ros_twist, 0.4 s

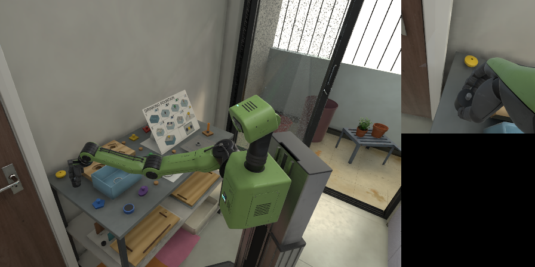R 710 -452 925, 18 20 -96, 47 -88 -9, 30, tips 15 25 124, 24 70 125, 6 71 125, -10 44 56. Base. Camera 433 551 1791, -27 -80 -53, -96 28 7

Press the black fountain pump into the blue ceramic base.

twist: {linear: {x: 0.034, y: 0.198, z: 0.092}, angular: {x: 0.00, y: 0.02, z: 0.42}}
gripper: {position: 0.015}
thumb: {thumb_x: 0.000, thumb_y: 0.000, thumb_z: 0.000}
index: {index_x: 0.000, index_y: 0.000, index_z: 0.000}
middle: {middle_x: 0.000, middle_y: 0.000, middle_z: 0.000}
ring: {ring_x: 0.000, ring_y: 0.000, ring_z: 0.000}
cmd_vel: {linear: {x: 0.000, y: 0.000}, angular: {z: 0.000}}
